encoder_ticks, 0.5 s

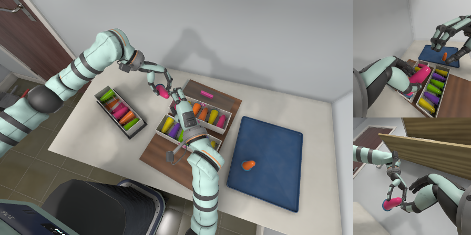R joints 31 33 4 119 84 -54 13, 531 -153 333, 48 69 -54, 53 25 81, 38, tips 13 14 104, 18 64 105, 3 65 105. L joints 84 17 -33 60 104 -91 50, 578 -88 291, -38 -39 -84, -79 61 8, 23, tips 13 -21 104, 18 -56 105, 4 -58 105. Torso joints 237. Base. Camera 317 -292 760, 36 22 -91, 43 -90 -5
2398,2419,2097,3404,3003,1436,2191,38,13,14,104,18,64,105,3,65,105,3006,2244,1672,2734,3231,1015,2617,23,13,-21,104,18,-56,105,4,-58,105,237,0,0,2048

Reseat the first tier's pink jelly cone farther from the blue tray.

2410,2382,2064,3372,2976,1458,2158,28,13,19,104,18,59,105,4,62,105,3006,2245,1673,2734,3230,1015,2616,9,14,-31,101,17,-50,103,4,-54,104,237,0,0,2048
